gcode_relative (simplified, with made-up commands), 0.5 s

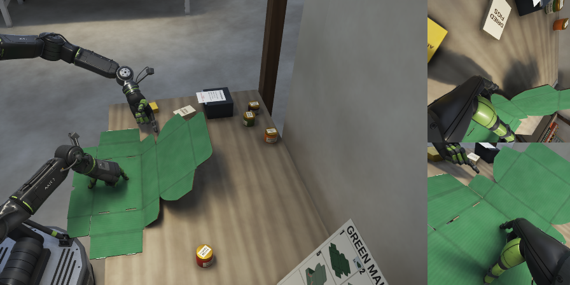R 453 48 16, -14 14 -98, 93 36 -8, 74, tips 13 -15 121, 20 108 123, 5 40 64, -9 37 59, -21 38 54. L 559 296 88, 29 -96 -2, -38 -14 92, 70, tips 15 16 122, 18 -98 126, 6 -40 64, -9 -38 58, -21 -37 55. Base. Camera 824 -827 989, -1 75 -67, 100 2 1

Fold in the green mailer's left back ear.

T1 G91 G1 X0.0 Y0.0 Z0.0 A0.0 B0.0 C0.0 S73.0
T1 M100 (index) 2.5 -1.7 0.2
T2 G91 G1 X-18.6 Y-27.3 Z-14.8 A6.6 B-8.2 C-3.1 S71.2
